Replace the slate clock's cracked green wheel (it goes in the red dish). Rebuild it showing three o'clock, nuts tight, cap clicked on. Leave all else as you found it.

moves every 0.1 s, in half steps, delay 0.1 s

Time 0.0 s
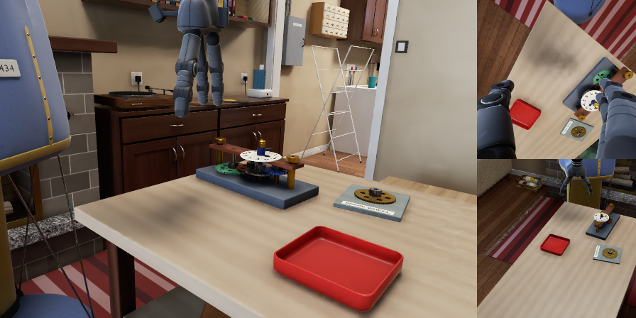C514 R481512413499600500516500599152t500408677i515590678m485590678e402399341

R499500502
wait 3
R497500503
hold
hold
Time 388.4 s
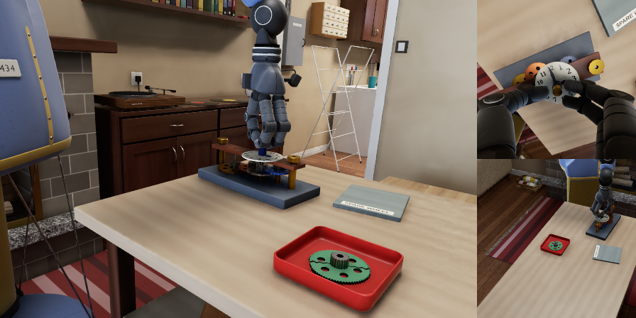C514 R513538445500600500535500406022t500476659i515521660m485521660e441416370

R500480500e489484500
R501478496e490486499
R507480487
R511488481500500500500
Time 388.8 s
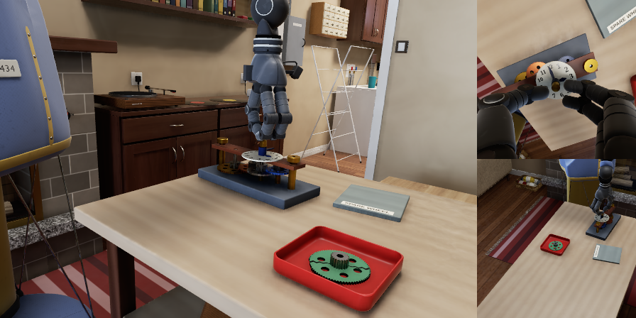C514 R514533444500600500535500406022t500476659i515521660m485521660e439414370

R512502483
R508510488
R502512494
R500512500
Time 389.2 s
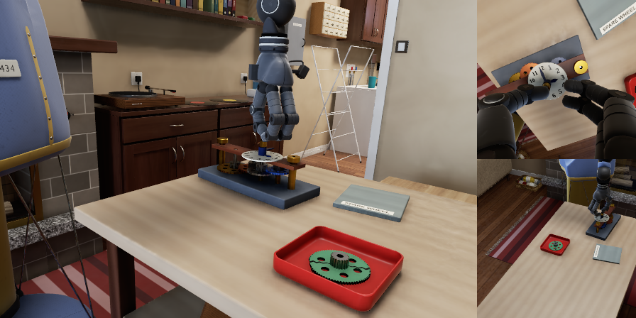C514 R516534440500600500535500406022t500476659i515521660m485521660e439414369

R499514504
R497518501t500501500
R498524499t500500501
R498528499
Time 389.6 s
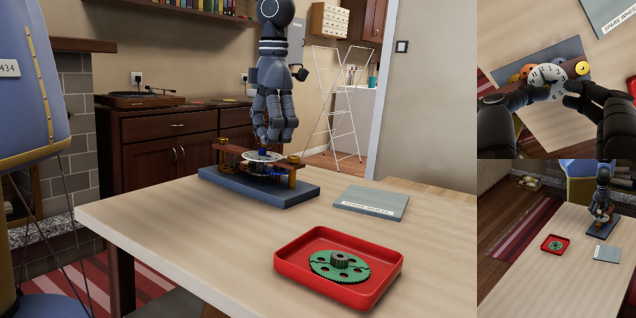C514 R516535441500600501535501406020t500478656i515521660m485521660e439415369

R499530497t500498504
R501532496t500498506
Rt500497507
Rt500497508
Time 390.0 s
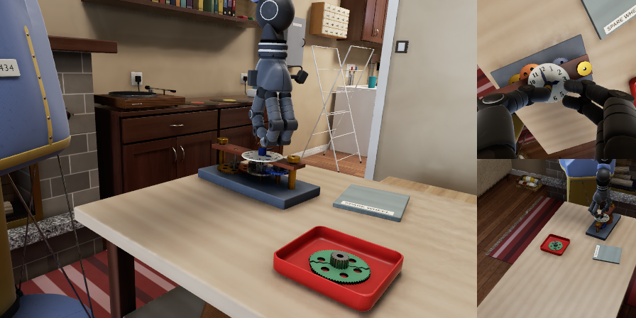C514 R516536441500600502535501406020t500479653i515521660m485521660e440416368

Rt500496509
Rt500496510
Rt500495510
R501518496t500495511
R501504496t500494511
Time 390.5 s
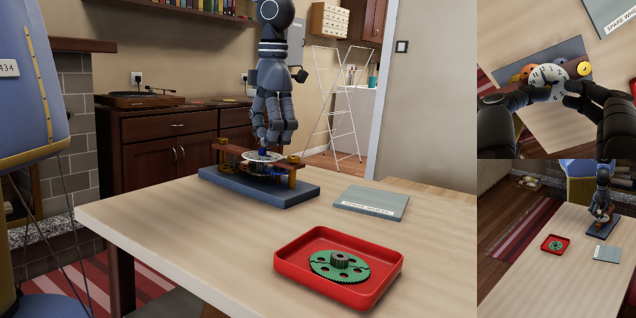C514 R516536441500600502535502407020t500479655i515521660m485521660e440417368

R501496498t500494510
R497492501t500494508
R489492513
R481496525t500496503
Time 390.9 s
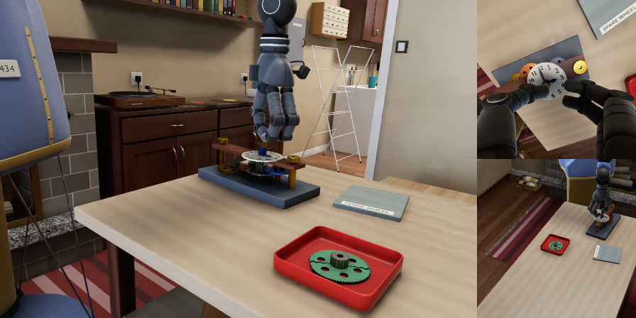C514 R516534440500600501535501406022t500476664i515521660m485521660e439415368

R478502526t500496501
R480510520t500500496
R490518511t500503494
R496522505t500504494
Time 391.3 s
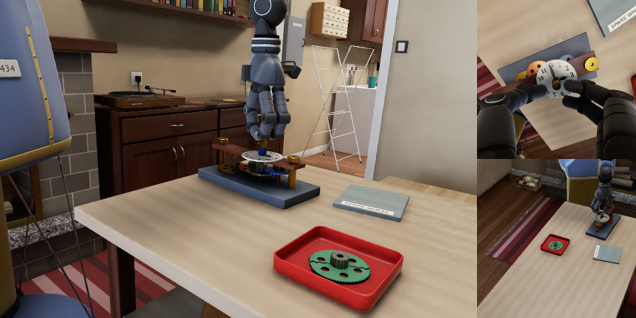C514 R512535445500600500535500406025t500474663i515521660m485521660e439414370

R499520502
R497516501e502502501
hold
R499502504
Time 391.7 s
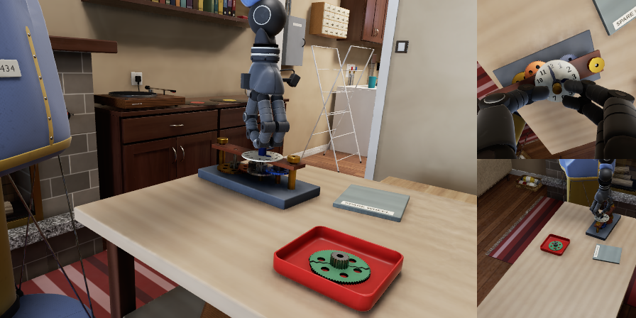C514 R512539445500600500535500406022t500477659i515521660m485521660e440416370

hold
hold
Rt500504500i500496500m500496500
Ri500495500m500495500
Rt500504500m500495500
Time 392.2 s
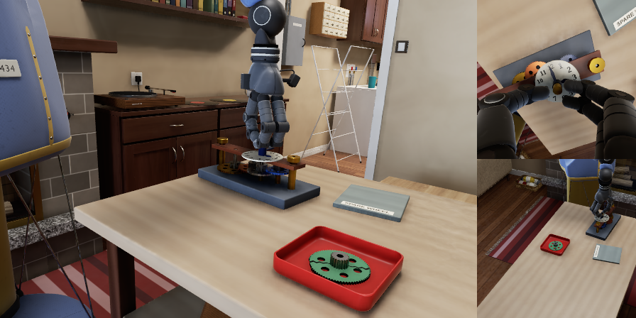C514 R512539445500600500535500406021t500477659i515521660m485521660e440416370

Rt500504500i500495500m500495500
Ri500495500m500495500
Rt500504500i500500501m500495500
Rt500499500i500501500m500495500
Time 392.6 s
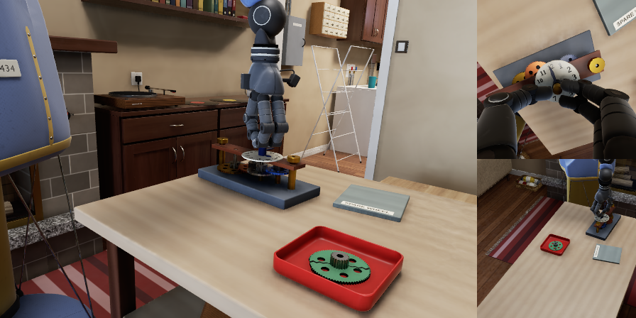C514 R512538445500600500535500406010t500483659i515515660m485514660e440416370

Rm500495500
Rt500500499i500499499m500498500
Rt500503499i500497499m500500499
Rt500503499
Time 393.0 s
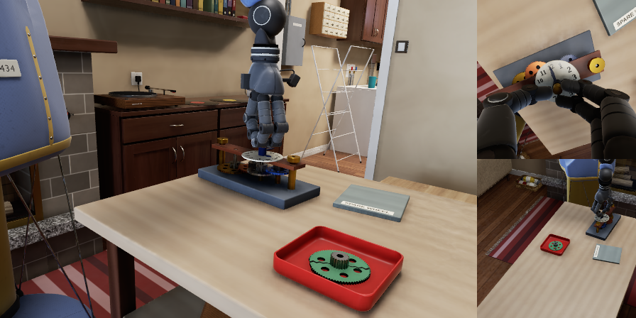C514 R512539445500600500535500406007t500483658i515516660m485509660e440416370

hold
hold
R497500501
R497498501
R497496501
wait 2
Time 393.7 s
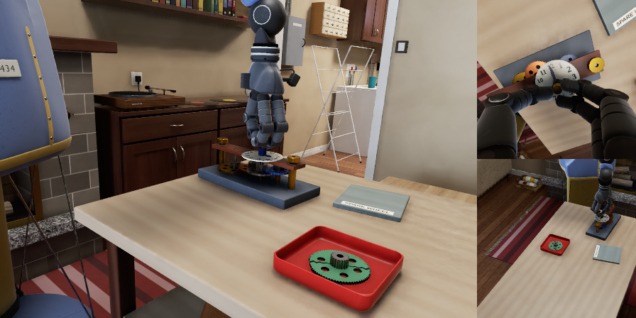C514 R512538445500600500535500406006t500484658i515515661m485510659e440416370

hold
R499498504i500499499
Rt500499500i500499500
Rt500498500i500502500m500502500
Rt500496500i500503500m500503500
Rt500496500i500504500m500505500
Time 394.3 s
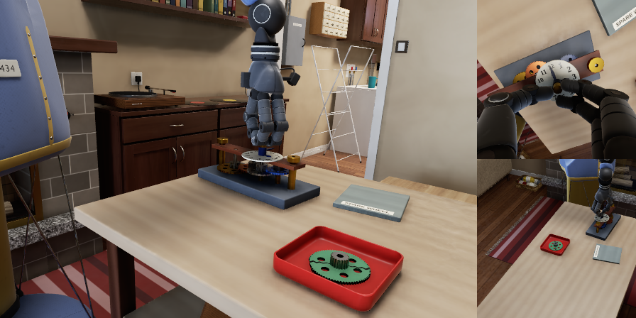C514 R512538445500600500535500406007t500483658i515516661m485510659e440415370

Rt500492500i500508500m500511500
Rt500486500i500515499m500519500
Rt500483505i500521509m500524509
Rt500485508i500516508
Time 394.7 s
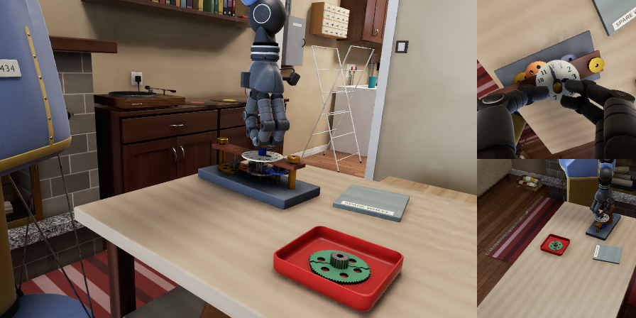C514 R512538445500600500535500406026t500474659i515525661m485521659e440415370

Ri500509506m500511507
hold
Rm500502501
hold
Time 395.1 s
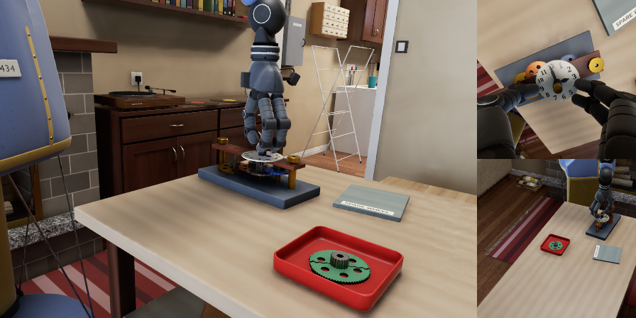C514 R512538445500600500535500406058t500459666i515540669m485539668e440415370

hold
R497500501t500499500
R497498501t500499501
R499490502
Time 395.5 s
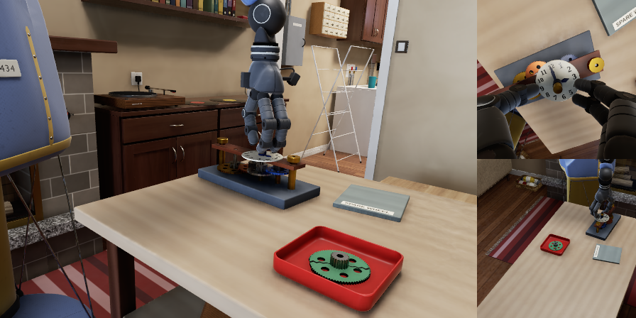C514 R512538445500600500535500406059t500459667i515540669m485540669e440415370

R499480502
R497464503
R497446503
R497432501
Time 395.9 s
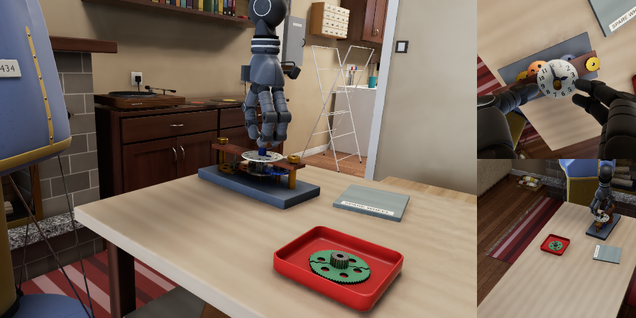C514 R512533445500600500535500406060t500458668i515540669m485540669e439413370

R499420502
R499420502
R499430504e476460515
R497450501
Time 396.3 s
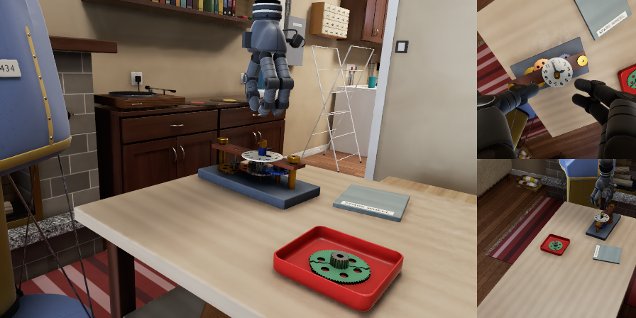C514 R512518445500600500535500406060t500458668i515540669m485540669e433405371

R499468502
R499486502
R499496502
hold
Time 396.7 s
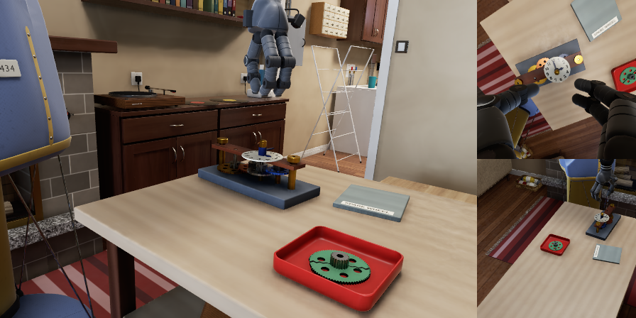C514 R512508445500600500535500406060t500458668i515540669m485540669e430400373

hold
R497500503
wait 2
R497502503
hold
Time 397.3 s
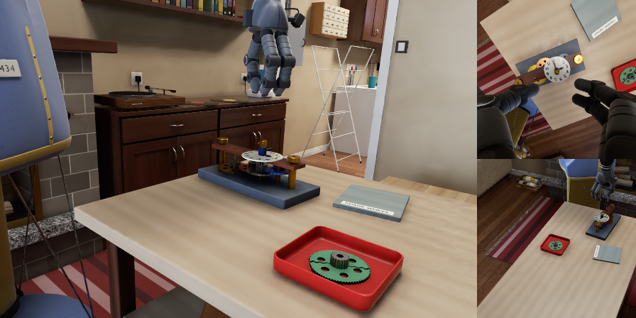C514 R512508445500600500535500406060t500458668i515540669m485540669e430400373

hold
hold
hold
hold
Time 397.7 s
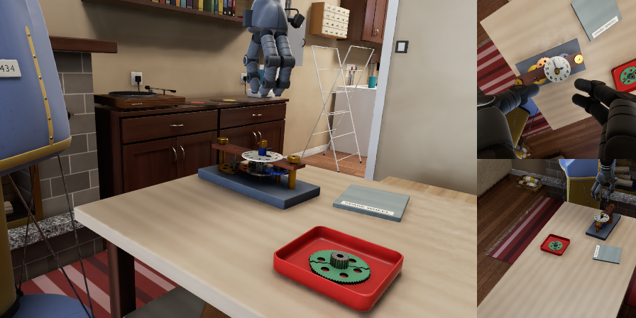C514 R512508445500600500535500406060t500458668i515540669m485540669e430400373

hold
hold
hold
hold
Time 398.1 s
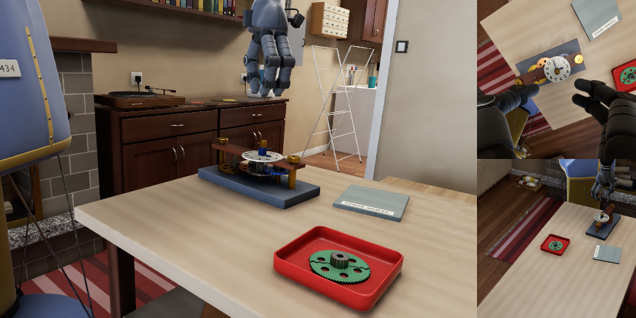C514 R512508445500600500535500406060t500458668i515540669m485540669e430400373

done
